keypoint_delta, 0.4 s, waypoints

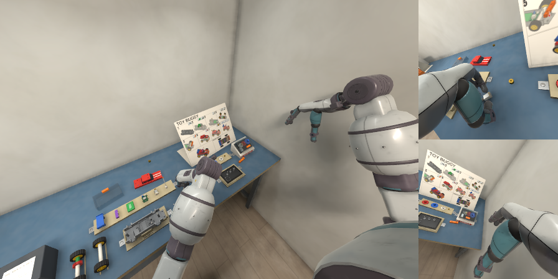R 423 376 529, 0 100 0, -33 0 94, 119, tips 21 -14 152, 30 130 154, 6 130 155. L -111 673 413, -1 100 1, 97 2 -26, 14, tips 24 -34 134, 26 -82 135, 9 -54 93. Base. Camera 709, 0 64 77, 100 0 0

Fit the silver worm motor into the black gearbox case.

R500500500 L474517494502501504492500501i500500500m500500500 B500500500
